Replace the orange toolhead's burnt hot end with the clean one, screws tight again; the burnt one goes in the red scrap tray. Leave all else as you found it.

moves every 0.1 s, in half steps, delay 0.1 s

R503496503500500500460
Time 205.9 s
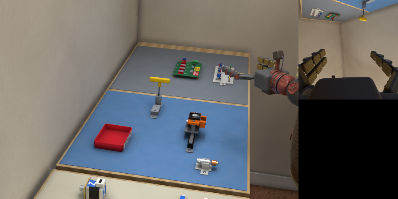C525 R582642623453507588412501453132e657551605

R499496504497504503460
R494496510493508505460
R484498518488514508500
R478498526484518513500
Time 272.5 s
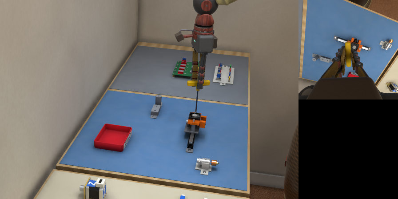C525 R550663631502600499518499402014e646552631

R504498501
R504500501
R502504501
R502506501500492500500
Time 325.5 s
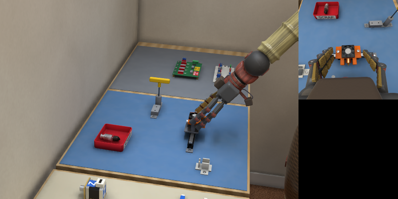C525 R551691623440579511517499598094e670567628

R504440520498500493460
R490442539497500485460
R471454555497502482500e442438506
R462470562497502479500
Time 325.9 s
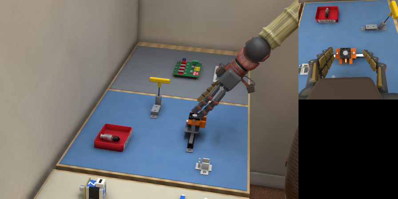C525 R552681627443582510517500599094e668554628

R460472565497500479460e437482515
R456478576497500476461e432504521
R448476585495500475500e423514526
R444478589495502472500
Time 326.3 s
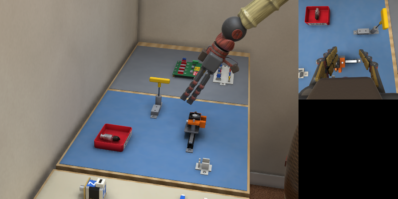C525 R542675641458590508517500598065e655549631

R443480591496502470500
R444482589496500470500
R444482589495500472500
R451486585497502473500
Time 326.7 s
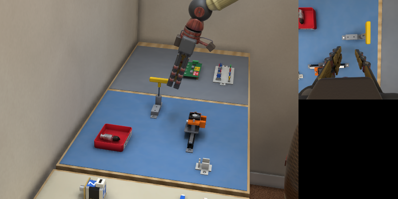C525 R529672660479598503518500598044e636554639

R457492574497502476500
R469494555499500483500
R482496537501500490500
R492494519501500496500
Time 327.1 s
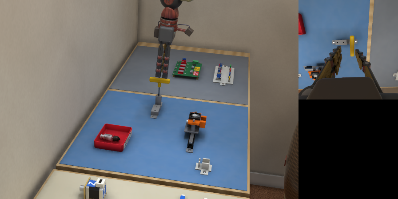C525 R519670675497600500518501598044e618565649

R497494510500500497500
R499496507
R500500506
hold
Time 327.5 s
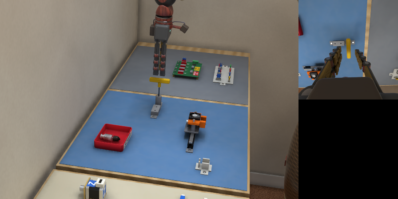C525 R517670678500600499518501598044e614567651

hold
R503496500
hold
hold
R503516500500502500500
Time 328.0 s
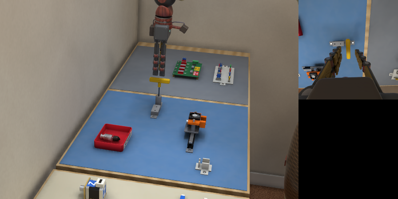C525 R517670679500600500518500598044e614567651

R503532500
R503542500
R502538501
R504532501
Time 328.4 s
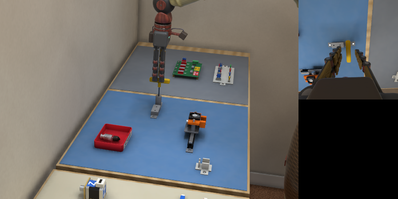C525 R517677678500600500519500598044e612569651

R504522501
R504510501
hold
hold
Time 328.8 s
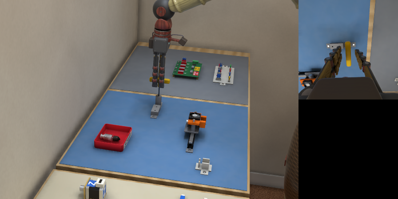C525 R517682678500600500519500598044e611571651

R502496501500500500460
R502496501500500500460
R503496500500500500460
hold
hold
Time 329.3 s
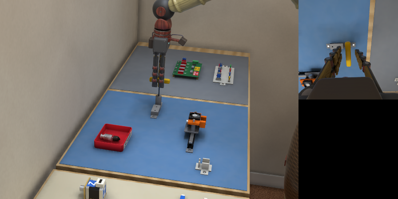C525 R517682679500600500519500598044e611571651

R503496503500500500460
R503496503500500500465
hold
hold
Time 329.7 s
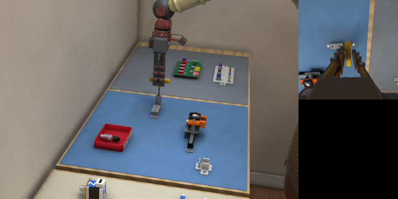C525 R517682679500600500519500598018e611571651

hold
hold
hold
hold
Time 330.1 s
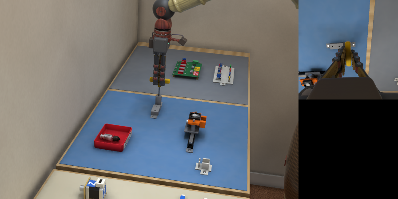C525 R517682679500600500519500598015e611571651

hold
R503478500
R503456500
R502436501
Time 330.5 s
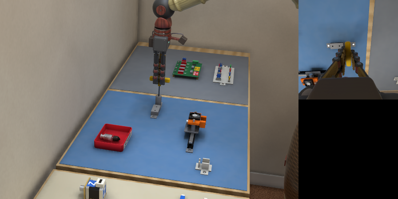C525 R517679679500600500519500598014e611571651

R505432497500494500500
R514440478500458500500
R525456453500418500500
R536472431500400500500
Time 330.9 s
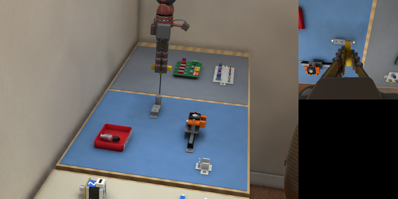C525 R518668677500600500506500600014e615566649

R542480415500396500500
R544484412500396497500
R544484412500396497500
R546486413498396499500
